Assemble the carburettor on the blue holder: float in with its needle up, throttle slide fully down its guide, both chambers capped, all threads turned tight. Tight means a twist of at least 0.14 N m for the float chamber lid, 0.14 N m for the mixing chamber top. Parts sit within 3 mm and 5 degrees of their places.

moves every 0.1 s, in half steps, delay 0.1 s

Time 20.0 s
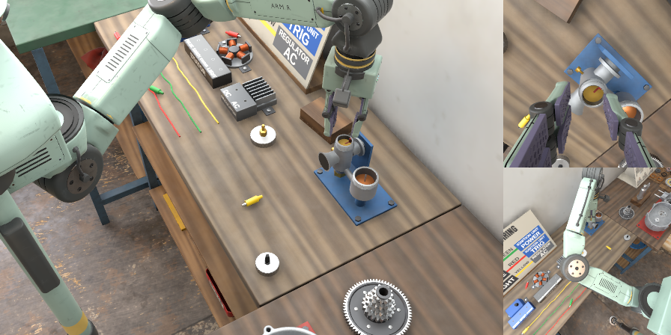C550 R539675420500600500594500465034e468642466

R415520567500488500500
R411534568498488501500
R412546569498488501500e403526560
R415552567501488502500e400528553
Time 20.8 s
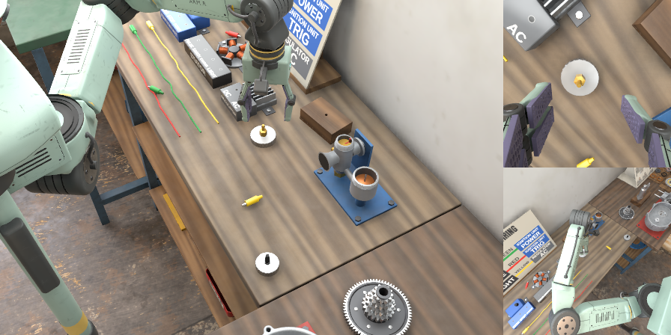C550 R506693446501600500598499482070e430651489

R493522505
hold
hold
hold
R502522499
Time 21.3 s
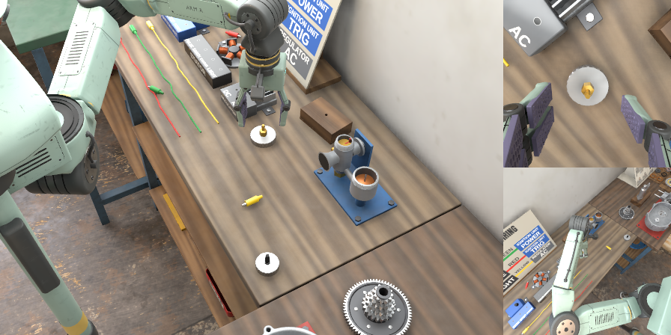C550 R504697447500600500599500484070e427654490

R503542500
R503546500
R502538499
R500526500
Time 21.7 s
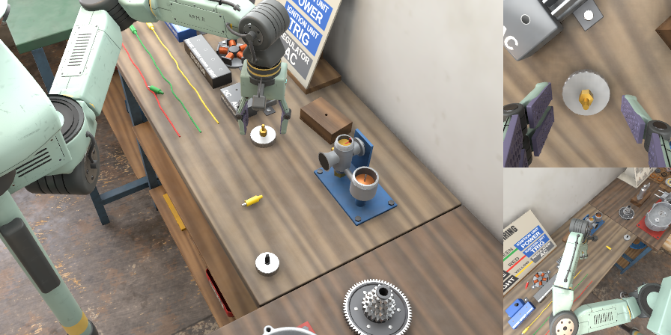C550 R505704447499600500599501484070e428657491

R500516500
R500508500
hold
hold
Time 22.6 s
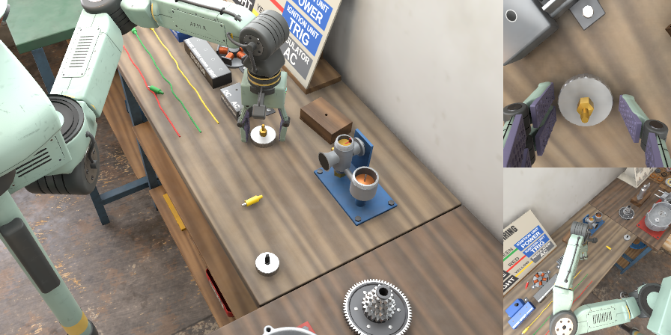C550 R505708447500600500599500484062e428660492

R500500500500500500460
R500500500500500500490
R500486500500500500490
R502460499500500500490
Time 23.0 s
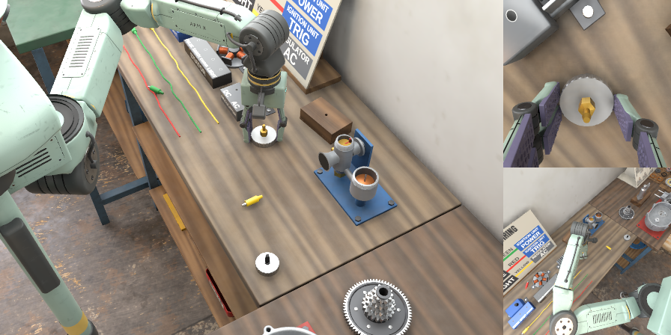C550 R505708447500600500599500484054e428660492

R510432490502498499500e512460486
R526412474500494500500e532444475
R543408457500492500500e556440465
R560416439500490500500e574442456
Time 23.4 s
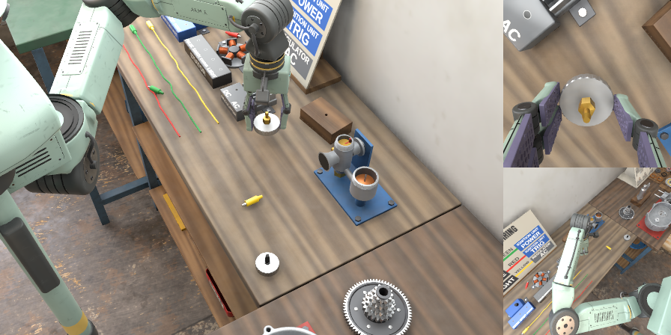C550 R507695444500600500599500486054e431652489

R568432430500490500500e583448447
R574444424500490500500
R579456421500488497500
R581468417500488497500e597494437
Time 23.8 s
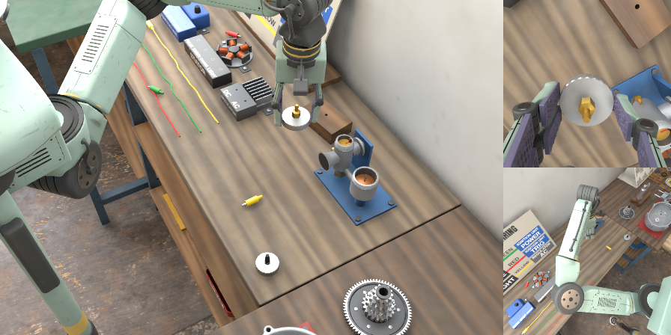C550 R522679430499600500600501494054e449640477

R581480417499490498500e598508434
R585492416499488498500
R577508422500488497500
R561528438500490497500
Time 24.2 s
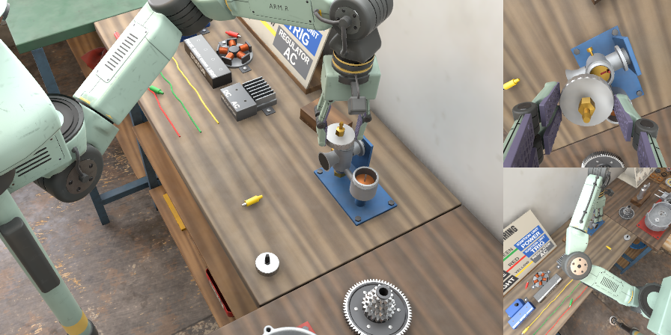C550 R540673411499600500600501503054e471640461

R542540459500492497500
R522544482
R505532497499498498500e500510507
R500514503
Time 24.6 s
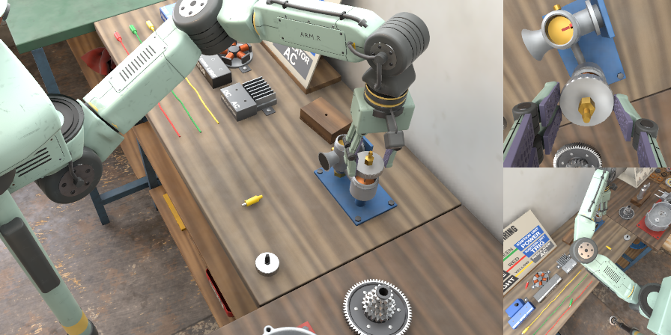C550 R550681401500600500600500509054e480643453

hold
hold
R500502500
hold
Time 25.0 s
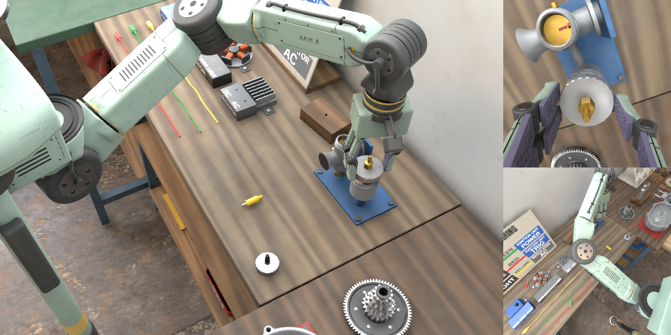C550 R550682401500600500600500509054e479643454

hold
R501502502
hold
R500500500
hold
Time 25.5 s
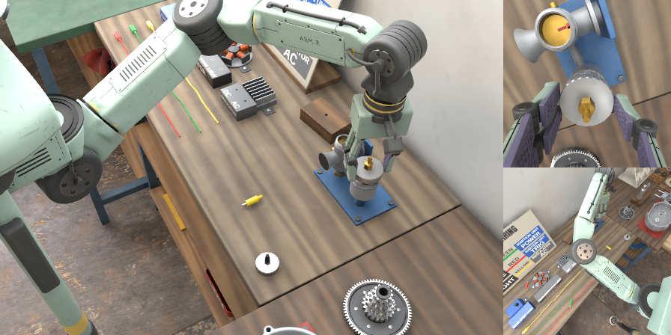C550 R550683402500600500600500509054e479644454

hold
R500512500
R498522501
R498520501
R500512500
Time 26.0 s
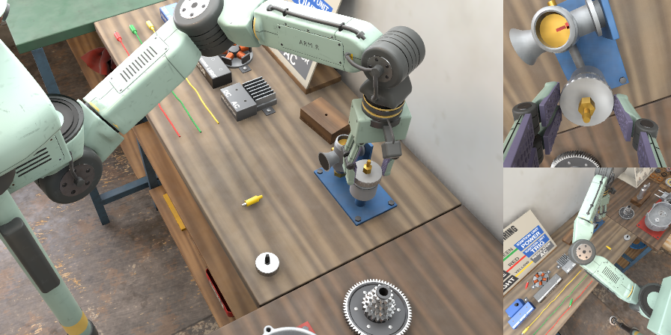C550 R550686402500600500600500509054e479645455

R500510500
R499510498
R499504498500502500500
R499504498500508500500
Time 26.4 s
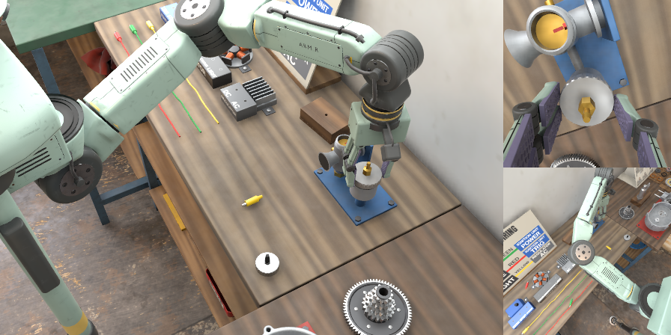C550 R550687402500600500600500509054e480646455

R499504498500518500500
R499504498500530500500
R499504498500552500500e504510502
R499504498500572500500
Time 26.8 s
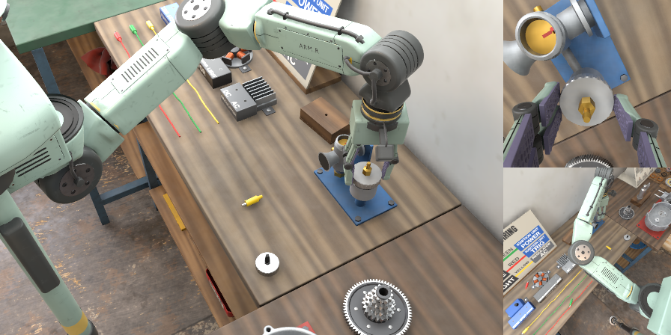C550 R550687402500600500600500491054e480647456

R499504498500588500500e507518503
R499504498500602500500
R500504500500610500500e510522503
R500504500498610501500
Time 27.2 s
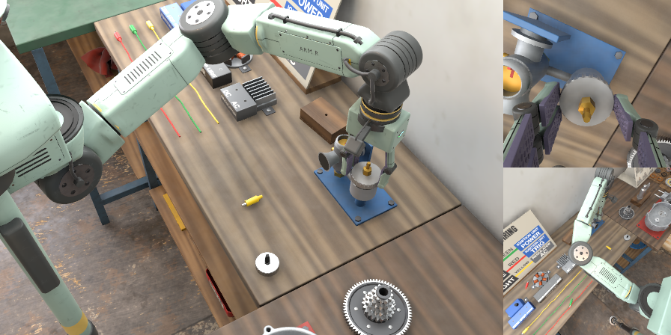C550 R550687402501600500571500429054e481650456

R500504500498610501500e508520501
R502504499500608500500
R502504499500608500500e500496497
R502504499500612500500e497492500
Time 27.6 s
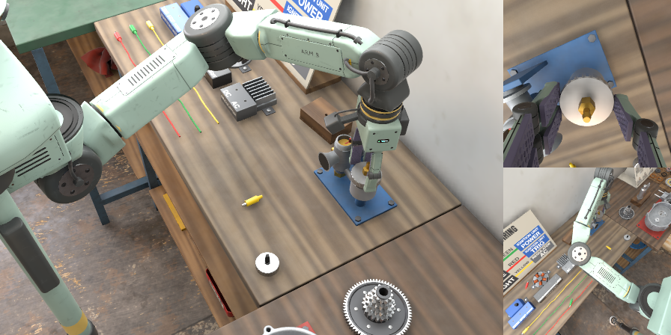C550 R549687402500600500496500400054e483655457

R502504499500610500500
R503504498500610500500e504510499
R503504498500612500500e496494501
R503504498499610498500e498498501
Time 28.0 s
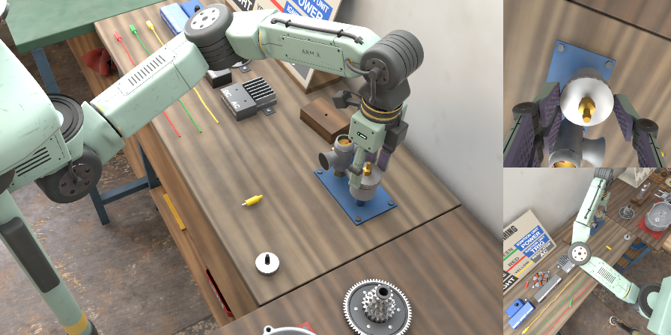C550 R549687402500600500424500435054e483654456

R502504496499610498500
R502504496500610500500e500502500
R502504496500610500500e496488498
R502504496500612500500
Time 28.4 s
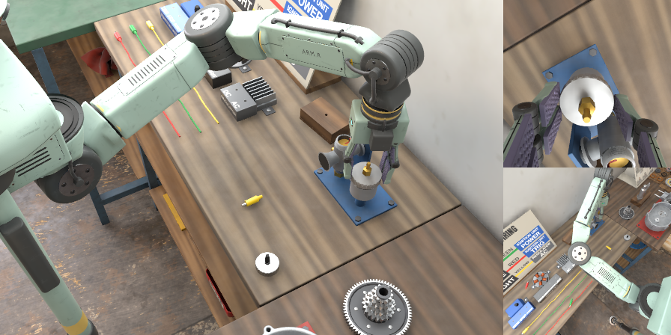C550 R550687403500600501401500512054e483654456

R501504494498610501500e504512499
R501504494498610501500e497494500
R501504494498608501500e497494500
R501504494498606501500
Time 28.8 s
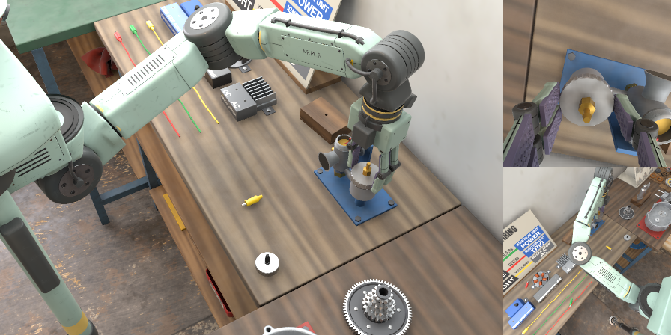C550 R550687402500600501441500581054e483654456

R498504494500592500500e506514501
R498504494500572500500
R499504496498542501500
R499504496498516501500
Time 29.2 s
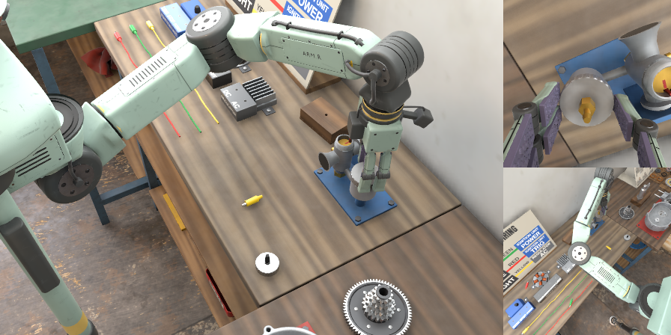C550 R550688402500600501498499600054e484655456

hold
hold
R498504497498492501510
R498504497498482501500
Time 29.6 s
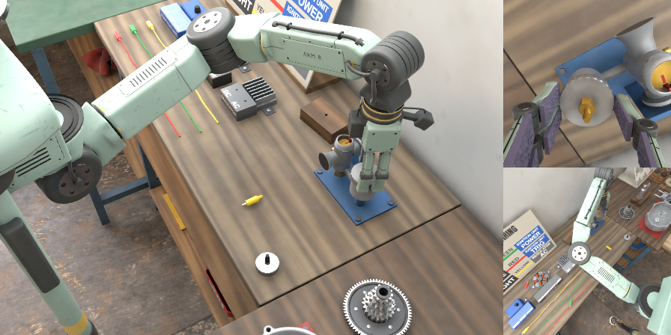C550 R550688402500600501500499600054e484656456

R498502497500462500500e494490502
R499500498500438500500
R500500500500416500500e493482500
R501500502500398500500
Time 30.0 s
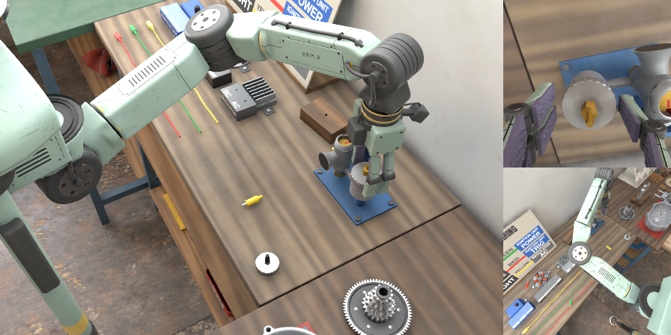C550 R550688402500600500464500593064e483655456

R500498500500394500500e491482501
R500500500499390498500
R500500500499388498500e490478500
R501500502500388500500
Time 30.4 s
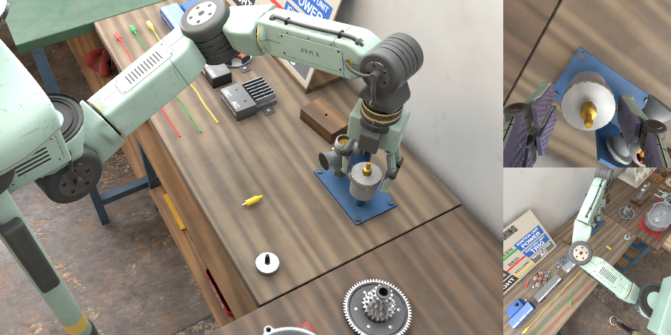C550 R550688402500600500407500538064e482651456

R500500500500390500500e489474495
R500500500500392500500
R500498500500390500500e489476495
R500500500498390501500e497494500
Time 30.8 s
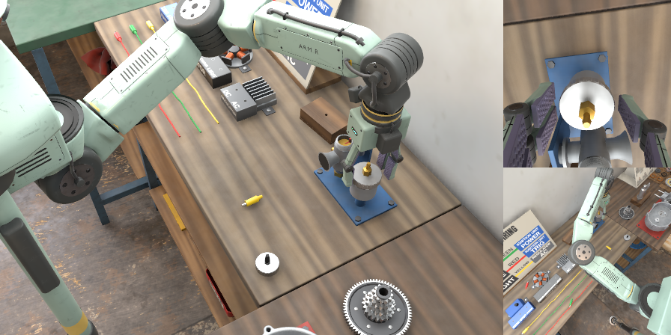C550 R550688402500600501410500457064e479645455

R500500500500388500500
R500500500500390500500e501504502
R499500498500392500500
R500502500500392500500
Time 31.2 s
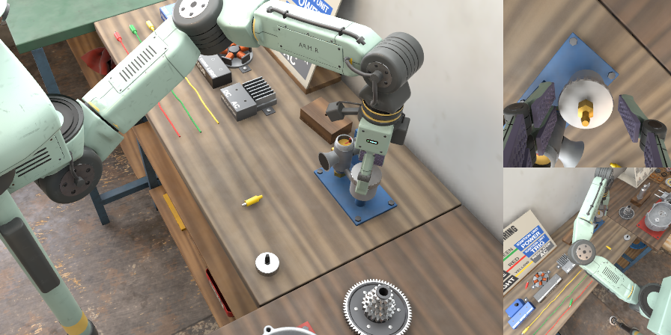C550 R550688402500600500473500404064e479644455

R500500500500392500500e501506502
R500498500500392500500
R500500500500390500500e501506502
R500500500500388500500
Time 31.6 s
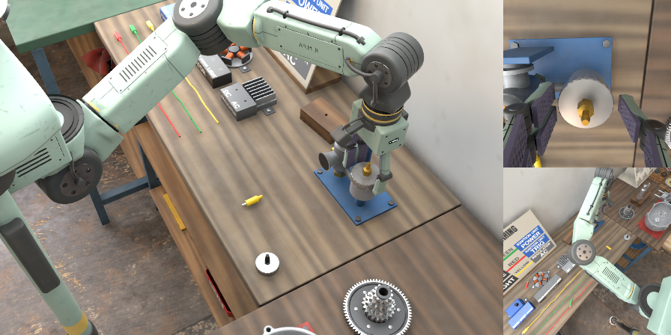C550 R550688402500600500554500416064e479644455

R500502500500392500500
R500500500500394500500e501504502
R500498500500410500500
R500500500500428500500
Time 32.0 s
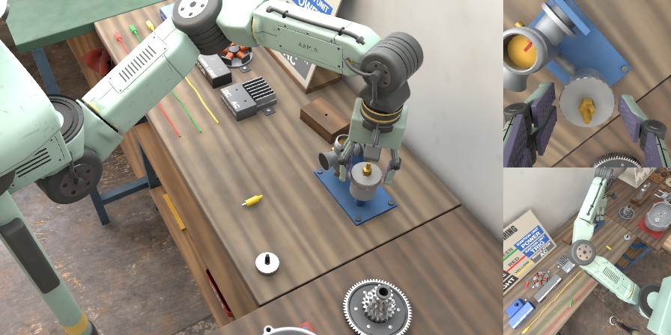C550 R550688402500600500598500479064e479644455

R500500500502460499500
hold
hold
hold
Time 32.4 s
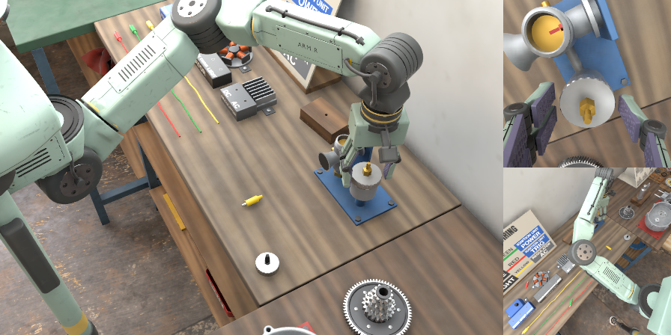C550 R550688402500600500600500505064e478643455

hold
hold
R500498500
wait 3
R500500500500508500460
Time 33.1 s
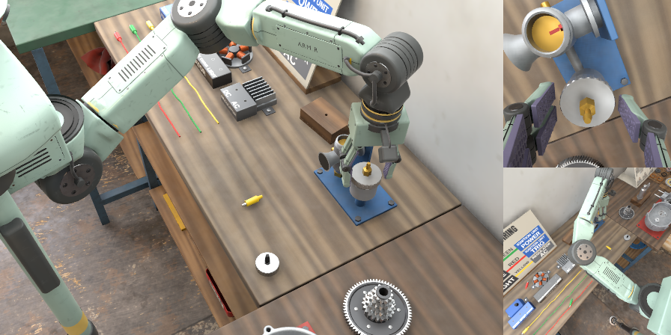C550 R550688402500600500600500504064e479643455

R500500500500518500460
R500500500500540500460
R500500500500562500460
R500502500500584500460e508520504
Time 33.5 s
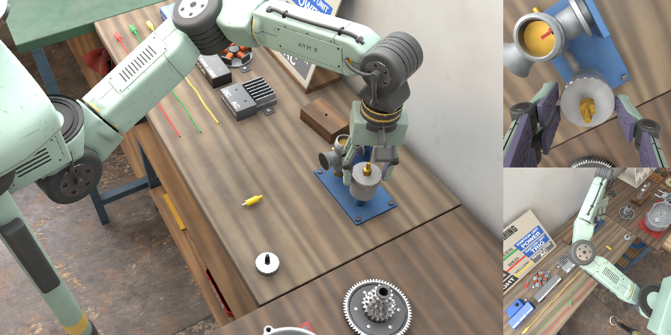C550 R550688402500600500599500488054e479645455

R500502500500602500490
R502502499500608500490e511522502
R502502499500612500490
R502502499500610500500e510520500
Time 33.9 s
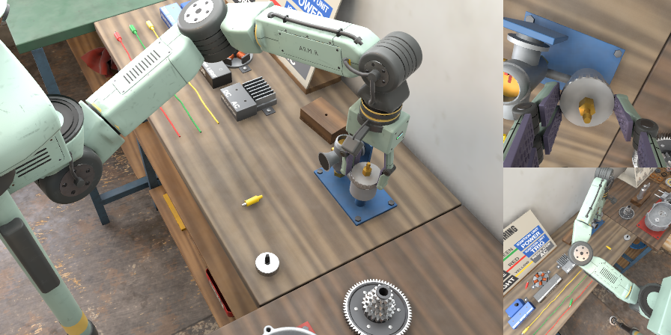C550 R550688402500600500566500425054e481650456

R502502499500610500500
R502502499500610500500e509518499
R502502496500610500500e505506497
R502502496500610500500e497494500
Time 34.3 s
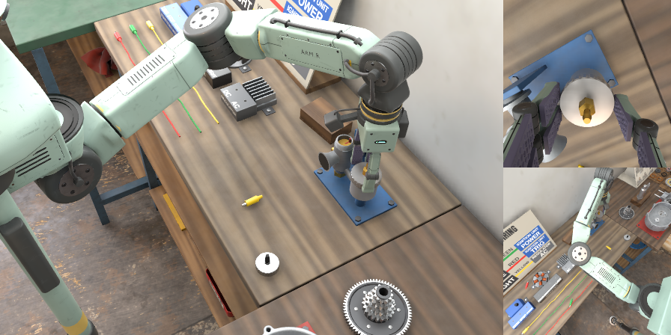C550 R549688402500600500487500401054e483654457

R502502496500612500500e498500501
R502502496498610501500e504510499
R501502494498610501500e497494500
R501502494497610500500e496492501
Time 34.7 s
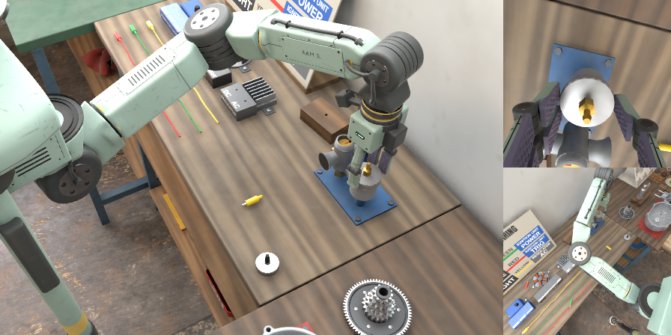C550 R550688402500600501417500444054e483654456

R501502494497612500500
R499502496498610501500e501508502
R499502496500612500500e497490500
R499502496500610500500e500498500
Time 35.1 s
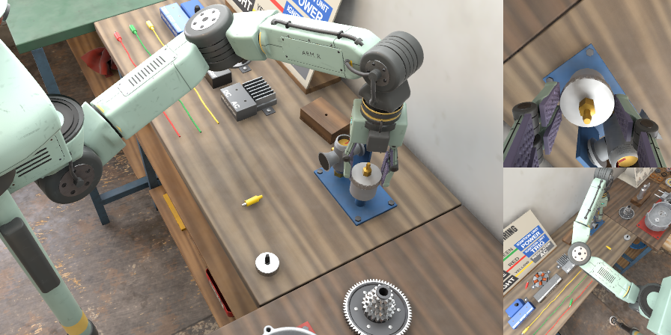C550 R550688402500600500403500525054e483654456

R498502494498614501500e504510499
R498502494498612501500e499496498
R498502494498610501500e499494498
R498502497498592501500
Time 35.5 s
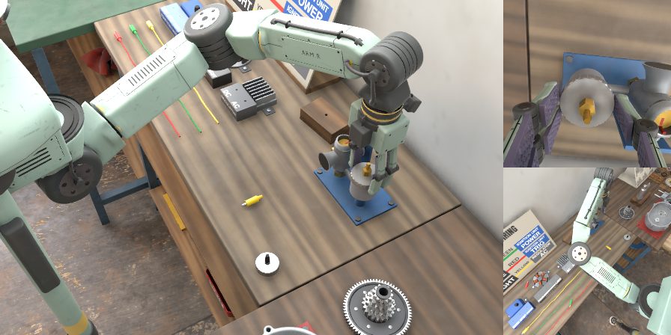C550 R550688402501600500455500589054e483654456

R498502497501572502500
R498500497501538502500
R498500497498514501500
hold
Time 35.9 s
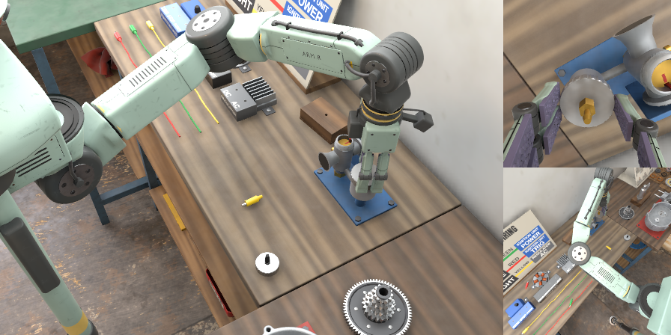C550 R550688402500600500505500600054e484656456

hold
R498500497498492501510e497492500
R498500497498480501500
R499500498500460500500
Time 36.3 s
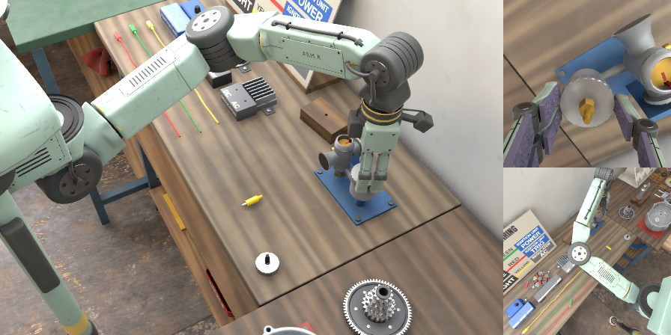C550 R550688402500600500505500600056e483655456

R500502500500438500500
R500500500500414500500e493482500
R500500500500396500500
R500498500500388500500e490478500
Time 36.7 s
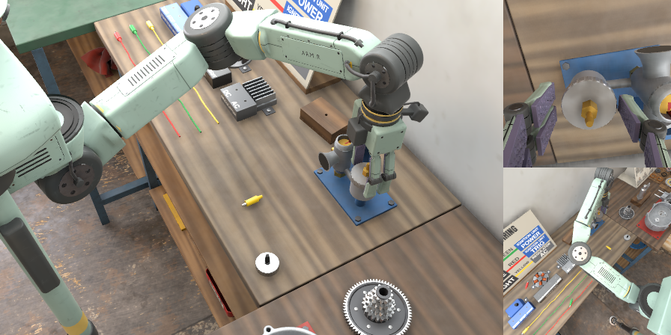C550 R550688402500600500460500592064e482653456

R500500500500386500500e489476498
R500500503500386500500e489474498
R500500500500386500500
R500500500500388500500e489476495
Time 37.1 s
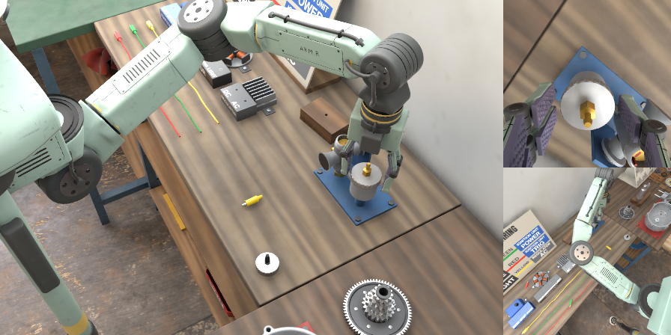C550 R550688402500600500404500530064e480648456

R500500500499388498500
R500498500499388498500e498498501
R500500500500388500500
R500502500498388501500e504508502
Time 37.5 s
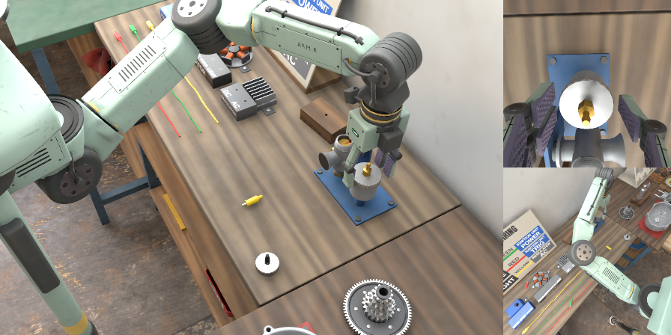C550 R550688402501600500415501447064e479644455

R500500500500388500500
R500500500500384500500
R500500497500386500500e500500500
R500500500500386500500
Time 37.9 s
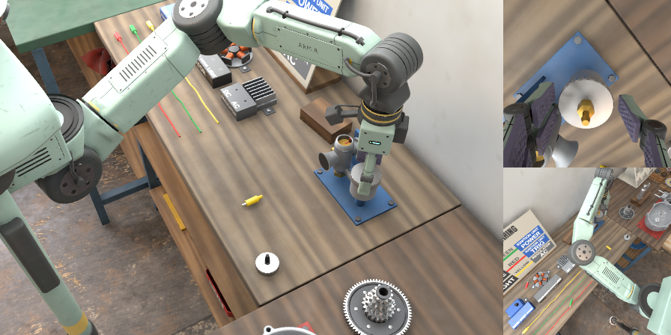C550 R550688402500600500484500401064e479644455

R500500500500386500500e501504502
R500498500500386500500
R500500500500388500500e500502500
R500500500500390500500
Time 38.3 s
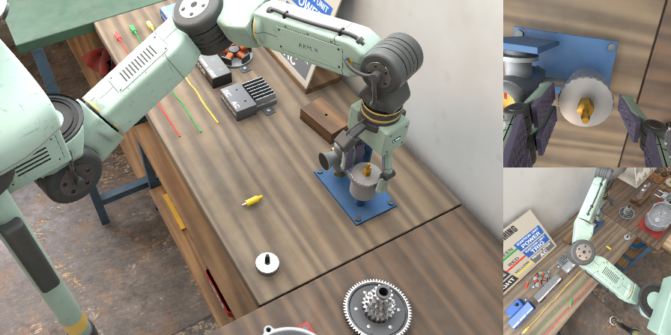C550 R550688402500600500566500425064e479644455

R500500500500392500500
R500500500500406500500e501504502
R500500500500426500500e505514504
R501502502500460500500
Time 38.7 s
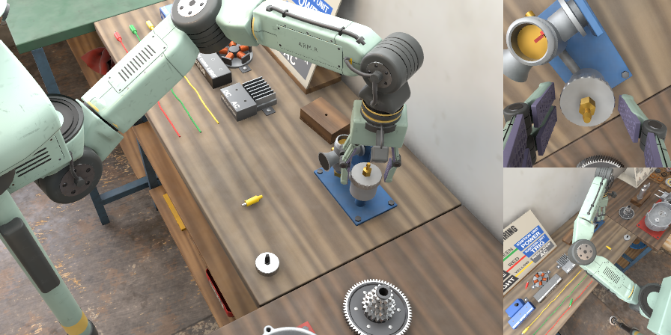C550 R550688402500600500600500494064e479644455

R500500500
hold
hold
R500500500500508500460
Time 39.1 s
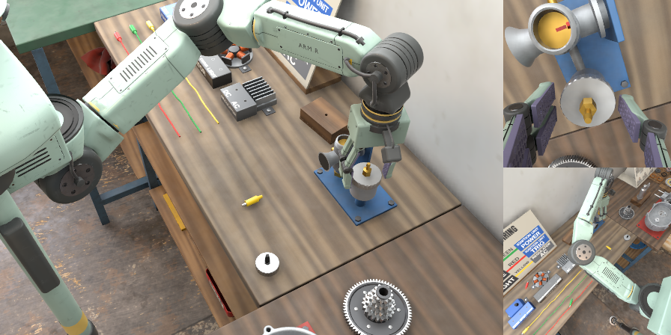C550 R550688402500600500599500512064e479645455

R500500500500518500460
R500500500500540500460
R500500500500562500460
R500500500500586500490
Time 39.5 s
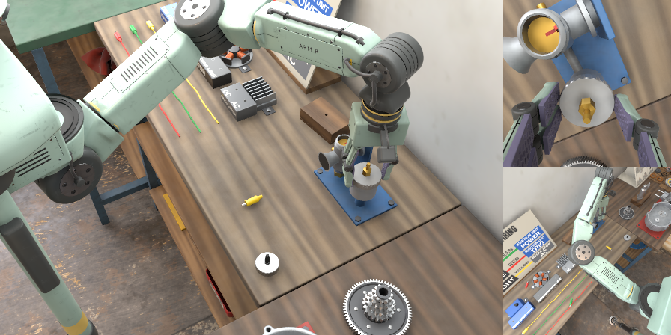C550 R550688402500600500600500495054e480646456

R500500500500604500490e507518503
R500500500500610500490
R500500500500612500500
R502500499500612500500e508522501
